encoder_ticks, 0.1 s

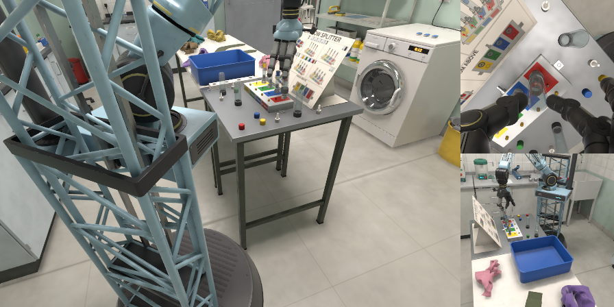R joints 54 38 51 104 -35 57 -161, 675 -186 974, -2 0 -100, -99 12 1, 24, tips 0 -25 175, 30 94 177, 0 23 177, -30 102 174. Torso joints 464. Base. Camera -334 -398 1290, 72 35 -60, 40 -91 -5
2659,2479,2627,3226,1647,2694,216,24,0,-25,175,30,94,177,0,23,177,-30,102,174,464,0,0,2048

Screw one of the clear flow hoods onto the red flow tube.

2656,2483,2623,3230,1641,2685,221,9,0,-12,171,30,95,176,0,2,170,-30,108,169,464,0,0,2048
